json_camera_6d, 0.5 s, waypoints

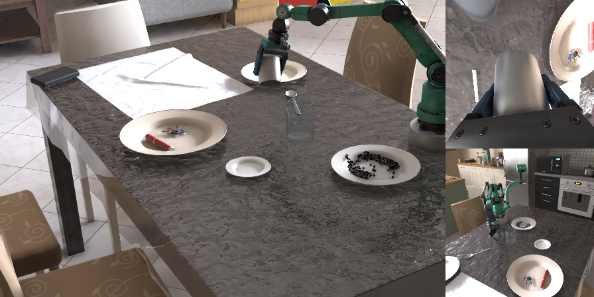R 128 -217 2047, -24 88 40, -90 -5 -44, 62. Camera 884, -5 -89 -45
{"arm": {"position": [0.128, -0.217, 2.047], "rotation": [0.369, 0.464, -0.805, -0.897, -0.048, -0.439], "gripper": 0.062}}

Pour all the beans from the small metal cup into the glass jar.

{"arm": {"position": [0.165, -0.189, 1.940], "rotation": [0.382, 0.142, -0.913, -0.892, -0.203, -0.405], "gripper": 0.053}}
